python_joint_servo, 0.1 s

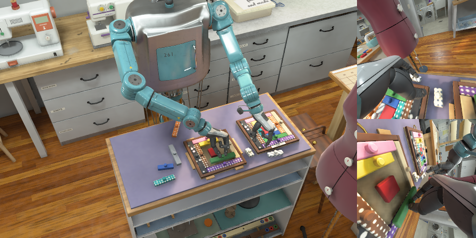R joints 80 10 -104 63 82 -20 -45, 608 35 67, 57 1 -82, -1 100 0, 3, tips 15 33 125, 16 58 126, 6 45 63. L joints 38 13 -22 85 -1 -78 66, 616 214 81, 21 -25 -95, -77 -64 0, 22, tips 15 -21 124, 15 -73 126, 6 -43 74. Torso joints 370. Base. Camera 1480 -440 1293, -67 21 -71, 34 94 -3
right.servo_j([1.405, 0.179, -1.819, 1.094, 1.423, -0.351, -0.786])
right.gripper.move(0.003)
right.move_thumb(0.015, 0.033, 0.125)
right.move_index(0.016, 0.058, 0.126)
right.move_middle(0.006, 0.045, 0.063)
left.servo_j([0.656, 0.223, -0.392, 1.485, -0.016, -1.368, 1.155])
left.gripper.move(0.022)
left.move_thumb(0.015, -0.021, 0.124)
left.move_index(0.015, -0.073, 0.126)
left.move_middle(0.006, -0.043, 0.074)
torso.move(0.370)
base.move(0.000, 0.000, 0.000)

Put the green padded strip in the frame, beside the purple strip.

right.servo_j([1.397, 0.176, -1.819, 1.086, 1.424, -0.346, -0.793])
right.gripper.move(0.000)
right.move_thumb(0.016, 0.041, 0.123)
right.move_index(0.017, 0.049, 0.124)
right.move_middle(0.006, 0.045, 0.064)
left.servo_j([0.654, 0.214, -0.390, 1.460, -0.096, -1.365, 1.322])
left.move_middle(0.006, -0.044, 0.074)
